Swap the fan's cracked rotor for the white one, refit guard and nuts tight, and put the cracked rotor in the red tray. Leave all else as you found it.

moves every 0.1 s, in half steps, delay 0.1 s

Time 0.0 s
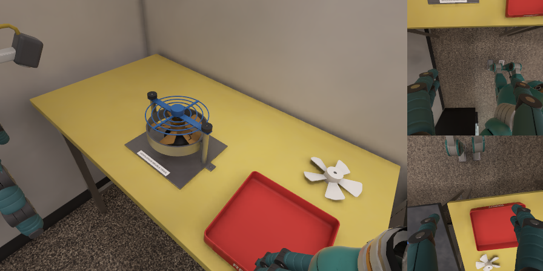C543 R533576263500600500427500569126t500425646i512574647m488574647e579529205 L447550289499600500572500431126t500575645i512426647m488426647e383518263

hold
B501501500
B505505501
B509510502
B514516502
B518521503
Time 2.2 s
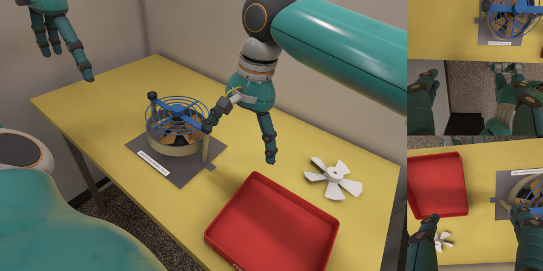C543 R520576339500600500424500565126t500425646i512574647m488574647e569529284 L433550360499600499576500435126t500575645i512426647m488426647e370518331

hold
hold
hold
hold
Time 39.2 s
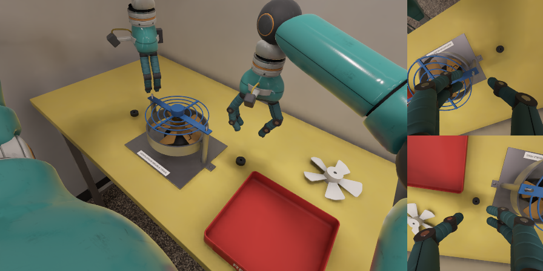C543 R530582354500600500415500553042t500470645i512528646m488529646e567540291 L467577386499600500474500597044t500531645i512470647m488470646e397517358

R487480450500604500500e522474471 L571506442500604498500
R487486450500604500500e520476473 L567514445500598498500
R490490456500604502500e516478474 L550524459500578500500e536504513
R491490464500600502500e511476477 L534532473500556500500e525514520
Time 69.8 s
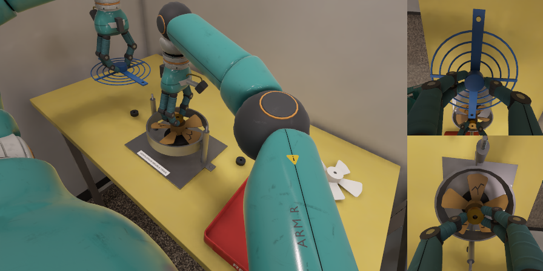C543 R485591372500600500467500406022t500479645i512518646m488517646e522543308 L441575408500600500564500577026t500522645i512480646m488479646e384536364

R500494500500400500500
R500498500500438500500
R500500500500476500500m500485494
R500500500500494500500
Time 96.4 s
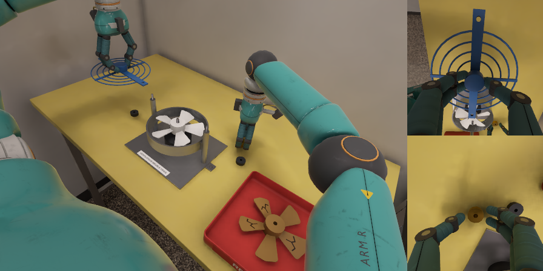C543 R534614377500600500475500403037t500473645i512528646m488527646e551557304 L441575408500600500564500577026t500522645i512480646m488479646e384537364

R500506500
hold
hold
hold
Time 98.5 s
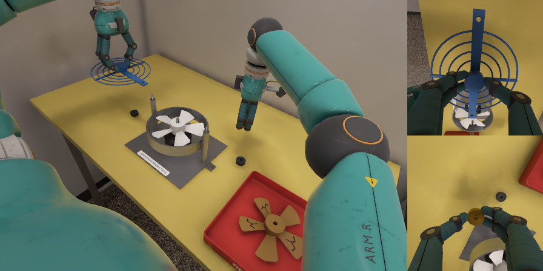C543 R531593377499600500477500403022t500480645i512518646m488519647e547548304 L441575408500600500564500577026t500522645i512480646m488479646e384537364

R410442493500480498500
R398462491500478500500
R392482492500476502500
R394490493500476500500
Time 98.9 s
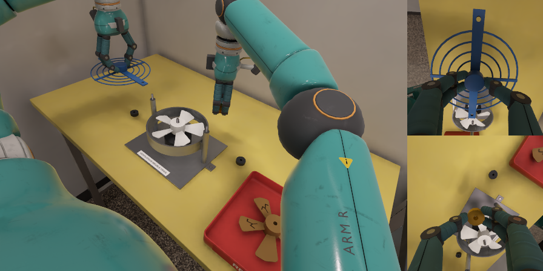C543 R507582375500600500495500400021t500480645i512518646m488519647e532540306 L441575408500600500564500577026t500522645i512480646m488479646e384536364

R402500492500478500500
R412508491500480500500
R434516495500486500500
R454522497500490500500
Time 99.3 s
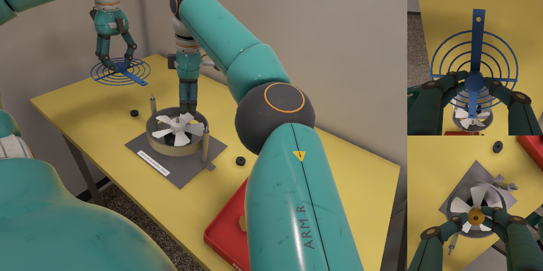C543 R488584373500600499510499401021t500480645i512518646m488519647e519541307 L441575408500600500564500577026t500522645i512480646m488479646e384536364

R476522499500494502500
R492516499
R500508500
R500502500
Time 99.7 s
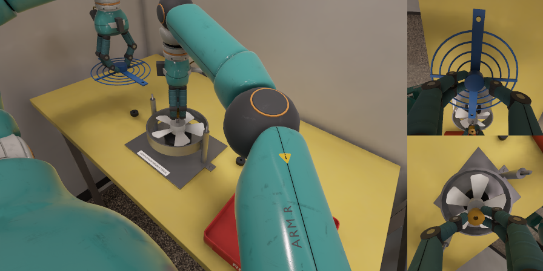C543 R485587373499600499513499401021t500480645i512518646m488519647e518543308 L441575408500600500564500577026t500522645i512480646m488479646e384536364

hold
R500500500
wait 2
R500502498
R503502496502500498500
R505504497
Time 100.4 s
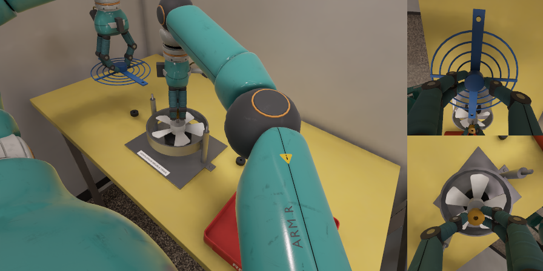C543 R485588373500600500513500401021t500480645i512518646m488519647e520543308 L441575408500600500564500577026t500522645i512480646m488479646e384536364

R502506498500500500500
R500510500
R498510500
R500508500
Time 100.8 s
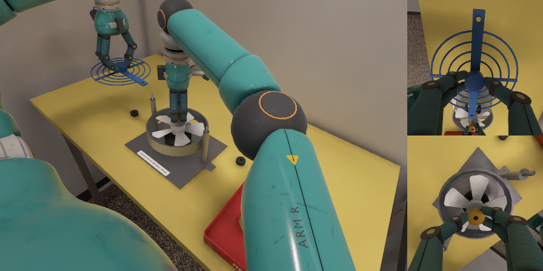C543 R485590373500600500513500401021t500480645i512518646m488519647e521544308 L441575408500600500564500577026t500522645i512480646m488479646e384536364

R500508500
R500510500
R500510500e502500500
R500506500e502496498
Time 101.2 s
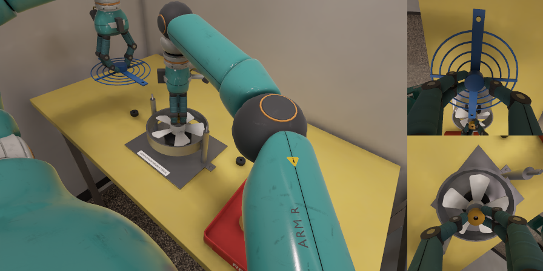C543 R485592373500600500513500401021t500480645i512518646m488519647e522545308 L441575408500600500564500577026t500522645i512480646m488479646e384537364

hold
hold
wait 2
R502502500500502500500t500520492i500485495m500483494
R502502500500504500500m500483493
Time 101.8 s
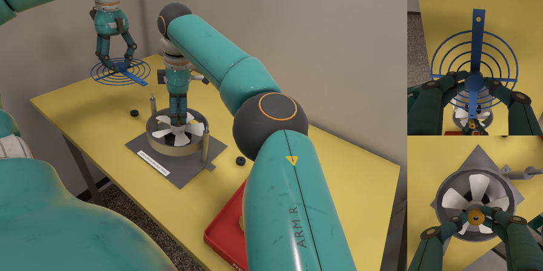C543 R485592373500600500512500401021t500480645i512518646m488519647e522544308 L441575408500600500564500577026t500522645i512480646m488479646e384536364

R500502500500508500500
R500502500500518500500
R500502500500542500500
R500502500500568500500
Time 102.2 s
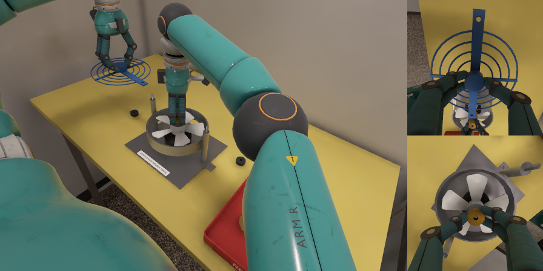C543 R485592373500600500501500400021t500480645i512518646m488518646e522544308 L441575408500600500564500577026t500522645i512480646m488479646e384536364

R500502500500590500500
R500502498500602500500e504494499
R500502500500608500500
R500502500500610500500
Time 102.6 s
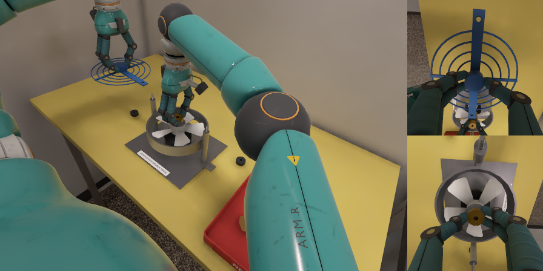C543 R485592372500600500429500429021t500480645i512518646m488518646e522544308 L441575408500600500564500577026t500522645i512480646m488479646e384536364

R498502500500610500500
R498502500500610500500e500492498
R498502500500610500500
R498502502500610498500
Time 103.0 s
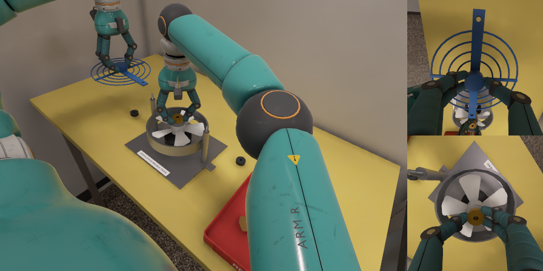C543 R485592372500600500400500505021t500480645i512518646m488518646e523543308 L441575408500600500564500577026t500522645i512480646m488479646e384537364

R498502502500610500500
R498502502500612500500e496496499
R500502502500610500500
R499502504500610500500
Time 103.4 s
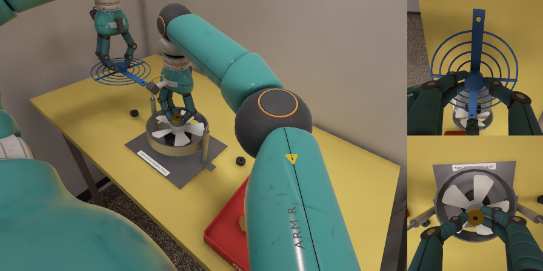C543 R485592372500600500437500578021t500480645i512517646m488518646e522542308 L441575408500600500564500577026t500522645i512480646m488479646e384537364

R499502504500610500500e496496497
R499502504500612498500
R499502504500612498500
R501502504502610500500e500492500
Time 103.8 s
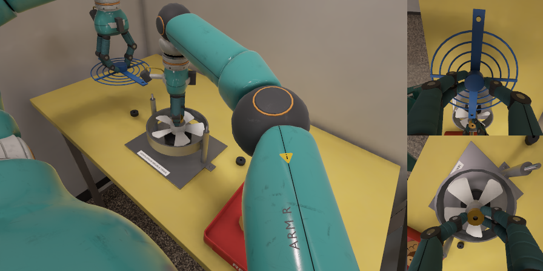C543 R485592372500600499515501599021t500479645i512517646m488518646e520541307 L441575408500600500564500577026t500522645i512480646m488479646e384537364

R501502504502610500500
R501502504500610500500
R502502502500610500500
R502502502500610500500e500494498
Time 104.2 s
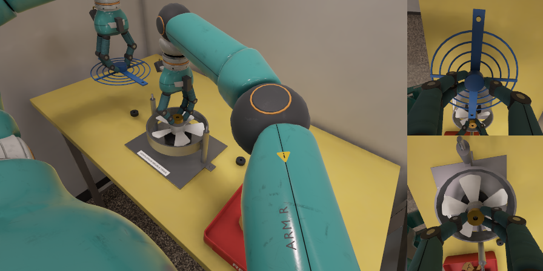C543 R485592372500600500583500555021t500480645i512517646m488518646e521540307 L441575408500600500564500577026t500522645i512480646m488479646e384537364

R502502502500610500500
R502502502500610498500
R504502503500610498500e497490495
R504502503500602500500
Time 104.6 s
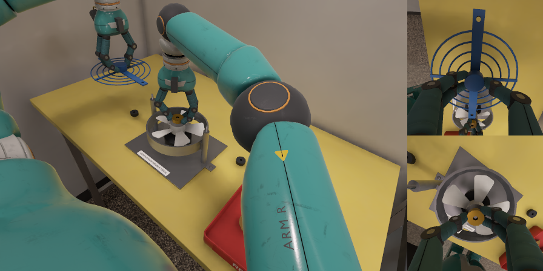C543 R485592373500600500599500486021t500480645i512517646m488518646e520540307 L441575408500600500564500577026t500522645i512480646m488479646e384537364

R502502502500564500500
R502502500500524500500
hold
Rt500521491m500484495
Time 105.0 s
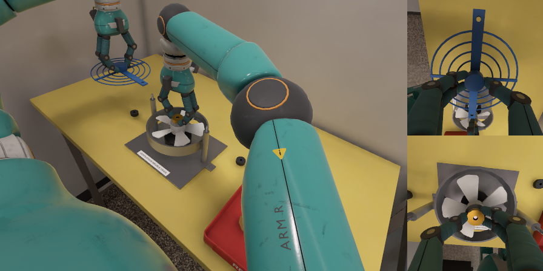C543 R485592373500600500586500449021t500480645i512517646m488518646e520538307 L441575408500600500564500577026t500522645i512480646m488479646e384536364

Rt500516493i500489496m500488496
R502502500500496500500t500506498i500496499m500496499
R502500500500492500500t500499500i500501500m500501500
R500498500500478500500t500498500i500502500m500502500
R500498500500462500500t500497500i500503500m500503500
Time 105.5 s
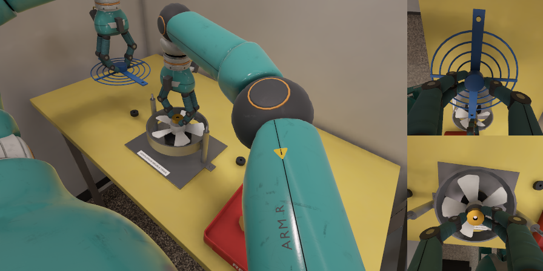C543 R485592373500600500590500456025t500477645i512519646m488520647e520538307 L441575408500600500564500577026t500522645i512480646m488479646e384536364

R500498500500434500500t500496500i500504500m500504500
R500498500500410500500t500494500i500508500m500507500
R498500500500400500500t500496500e498500500
R500502500500398500500m500504500
